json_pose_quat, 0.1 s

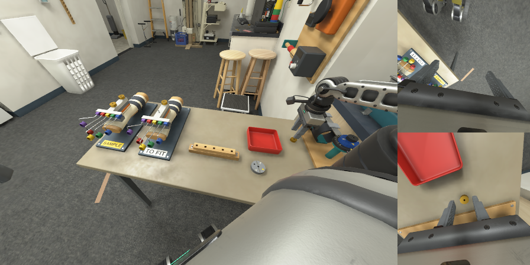R 231 -607 857, 0 0 -100, 69 -73 0, 40. L 334 227 1095, 0 0 -100, 0 100 0, 110. Base. Head -31 47. Camera 108 -41 1279, 59 -35 -73, -51 -86 0
{"right": {"position": [0.231, -0.607, 0.857], "rotation": [0.001, -0.929, -0.369, -0.002], "gripper": 0.040}, "left": {"position": [0.334, 0.227, 1.095], "rotation": [0.000, 0.000, 1.000, 0.000], "gripper": 0.110}, "base": [0.000, 0.000, 0.000], "head": [-0.534, 0.824]}

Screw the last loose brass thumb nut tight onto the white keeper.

{"right": {"position": [0.224, -0.616, 0.854], "rotation": [-0.001, -0.917, -0.399, 0.002]}}
